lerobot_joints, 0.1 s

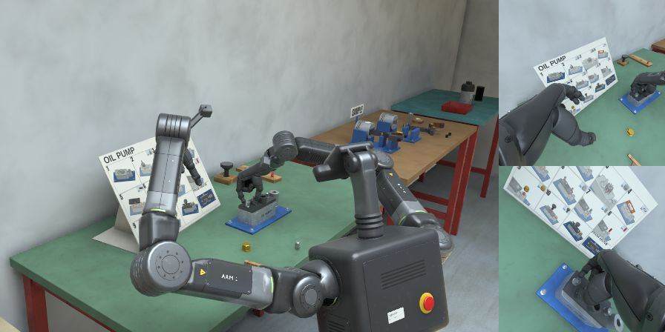R joints 133 15 -85 84 87 -74 39, 596 54 87, 0 -1 -100, 83 55 -1, 11, tips 15 28 124, 15 65 125, 7 44 70, -10 40 63, -22 40 56. L joints 3 109 69 96 115 -89 52, 457 331 260, 8 -50 -86, -99 -17 1, 70, tips 15 -4 125, 24 -89 126, 6 -89 126, -10 -40 66, -22 -39 60. Torso joints 78. Base. Camera -636 844 714, 80 -51 -33, -52 -85 5
{"right_j1.pos": 132.7, "right_j2.pos": 15.2, "right_j3.pos": -84.8, "right_j4.pos": 83.9, "right_j5.pos": 87.4, "right_j6.pos": -73.9, "right_j7.pos": 39.1, "right_grip.pos": 12, "right_thumb_x.pos": 14.6, "right_thumb_y.pos": 27.8, "right_thumb_z.pos": 124.1, "right_index_x.pos": 15.0, "right_index_y.pos": 64.8, "right_index_z.pos": 125.4, "right_middle_x.pos": 6.7, "right_middle_y.pos": 43.6, "right_middle_z.pos": 70.4, "right_ring_x.pos": -9.6, "right_ring_y.pos": 40.4, "right_ring_z.pos": 62.9, "right_little_x.pos": -22.0, "right_little_y.pos": 39.8, "right_little_z.pos": 55.6, "left_j1.pos": 3.1, "left_j2.pos": 109.1, "left_j3.pos": 69.2, "left_j4.pos": 96.5, "left_j5.pos": 115.4, "left_j6.pos": -88.7, "left_j7.pos": 51.9, "left_grip.pos": 73, "left_thumb_x.pos": 14.7, "left_thumb_y.pos": -4.3, "left_thumb_z.pos": 124.7, "left_index_x.pos": 23.9, "left_index_y.pos": -89.3, "left_index_z.pos": 125.5, "left_middle_x.pos": 6.3, "left_middle_y.pos": -89.4, "left_middle_z.pos": 125.6, "left_ring_x.pos": -10.2, "left_ring_y.pos": -40.4, "left_ring_z.pos": 66.3, "left_little_x.pos": -21.6, "left_little_y.pos": -38.6, "left_little_z.pos": 59.6, "t1.pos": 78.4, "forward.pos": 0.0, "left.pos": 0.0, "turn_left.pos": 0.0}

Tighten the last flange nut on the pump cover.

{"right_j1.pos": 127.3, "right_j2.pos": 16.1, "right_j3.pos": -79.0, "right_j4.pos": 77.5, "right_j5.pos": 99.2, "right_j6.pos": -71.6, "right_j7.pos": 6.0, "right_grip.pos": 11, "right_thumb_x.pos": 14.8, "right_thumb_y.pos": 28.0, "right_thumb_z.pos": 124.1, "right_index_x.pos": 14.7, "right_index_y.pos": 64.4, "right_index_z.pos": 125.3, "right_middle_x.pos": 6.6, "right_middle_y.pos": 43.8, "right_middle_z.pos": 73.9, "right_ring_x.pos": -9.7, "right_ring_y.pos": 40.4, "right_ring_z.pos": 64.7, "right_little_x.pos": -21.6, "right_little_y.pos": 39.9, "right_little_z.pos": 56.9, "left_j1.pos": 3.1, "left_j2.pos": 109.0, "left_j3.pos": 69.2, "left_j4.pos": 96.5, "left_j5.pos": 115.4, "left_j6.pos": -88.7, "left_j7.pos": 51.8, "left_grip.pos": 73, "left_thumb_x.pos": 14.9, "left_thumb_y.pos": -3.6, "left_thumb_z.pos": 124.6, "left_index_x.pos": 23.9, "left_index_y.pos": -89.1, "left_index_z.pos": 125.5, "left_middle_x.pos": 6.2, "left_middle_y.pos": -89.3, "left_middle_z.pos": 125.6, "left_ring_x.pos": -10.3, "left_ring_y.pos": -40.6, "left_ring_z.pos": 66.0, "left_little_x.pos": -21.1, "left_little_y.pos": -39.1, "left_little_z.pos": 59.3, "t1.pos": 78.4, "forward.pos": -0.1, "left.pos": 0.1, "turn_left.pos": 0.0}
